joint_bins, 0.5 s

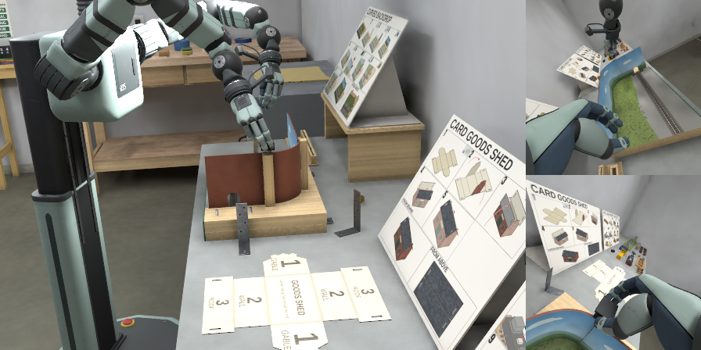R joints 135 9 35 107 69 1 71, 548 -237 198, 35 4 -94, 28 -96 7, 26, tips 13 17 104, 20 56 105, 5 56 105, -9 37 47. L joints 114 54 69 106 44 -27 -74, 465 142 192, -25 -17 -95, -57 82 0, 16, tips 13 -25 105, 20 -54 105, 5 -54 106, -8 -33 55. Torso joints 781. Base. Camera 812 -1457 590, -21 91 -35, 98 20 -5

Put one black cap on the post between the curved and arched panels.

128 129 127 129 128 129 128 33 128 128 128 128 128 128 128 128 128 128 128 128 128 127 128 128 128 129 129 51 128 128 128 128 128 128 128 128 128 128 128 128 128 128 128 128
